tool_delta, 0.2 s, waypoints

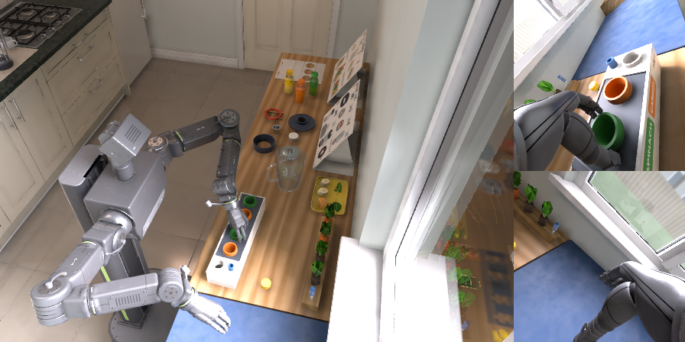R -138 1194 569, 0 100 0, 97 0 -24, 81, tips 13 -10 103, 18 89 104, 3 90 105, -11 90 102, -24 88 86. L -85 1368 1005, 2 100 1, -52 1 85, 62, tips 12 -2 104, 20 -76 105, 5 -76 105, -9 -34 52, -18 -33 47. Base. Camera 2306, 0 71 70, 100 0 0

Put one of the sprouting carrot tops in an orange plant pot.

R500500500500500500500 L498499460500500500492t500495500i500505500m500505500r500500503l501501502 B500500500
